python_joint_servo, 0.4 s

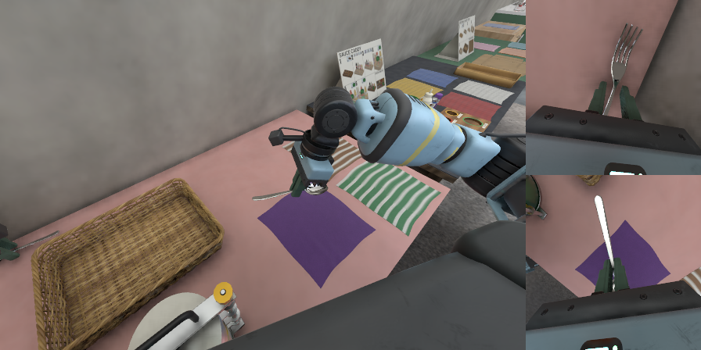R joints 92 52 -67 116 87 -90 -19, 444 -202 985, 3 21 -98, 99 -17 0, 6. L joints 100 43 -112 34 -72 57 -77, 612 560 816, 17 8 -98, 90 38 18, 25. Torso joints 455. Base. Head -18 46. Camera 161 -25 1372, 66 -22 -72, -31 -95 0
right.servo_j([1.601, 0.903, -1.177, 2.026, 1.517, -1.571, -0.326])
right.gripper.move(0.006)
left.servo_j([1.738, 0.751, -1.958, 0.593, -1.254, 0.990, -1.351])
left.gripper.move(0.025)
torso.move(0.455)
base.move(0.000, 0.000, 0.000)
head.move(-0.316, 0.800)

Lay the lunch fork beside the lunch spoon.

right.gripper.move(0.005)
left.servo_j([1.743, 0.765, -1.960, 0.619, -1.259, 0.976, -1.338])
left.gripper.move(0.018)
